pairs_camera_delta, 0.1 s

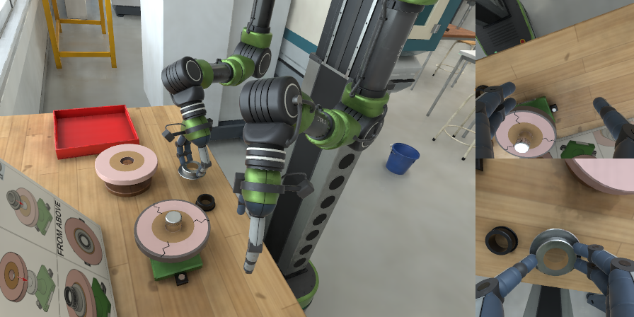R -120 19 815, -15 79 59, -63 -54 56, 45, tips 0 -31 145, 12 32 146, -12 31 146. L 19 134 539, -14 79 60, 1 61 -80, 104, tips 0 61 146, 12 -60 147, -12 -60 147. Base. Camera 577, 15 -79 -60

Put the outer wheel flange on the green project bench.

R: position x=-1 y=+7 z=+39 rotation rx=+0.3 ry=+0.0 rz=+0.0 grip=-15 thumb thumb_x=+0 thumb_y=+24 thumb_z=-7 index index_x=+0 index_y=-20 index_z=-5 middle middle_x=+0 middle_y=-21 middle_z=-5 | L: position x=+0 y=+0 z=+0 rotation rx=+0.0 ry=+0.0 rz=+0.0 grip=+1 thumb thumb_x=+0 thumb_y=+0 thumb_z=+0 index index_x=+0 index_y=+0 index_z=+0 middle middle_x=+0 middle_y=+0 middle_z=+0 | base forward=+0 left=+0 turn_left=+0.0
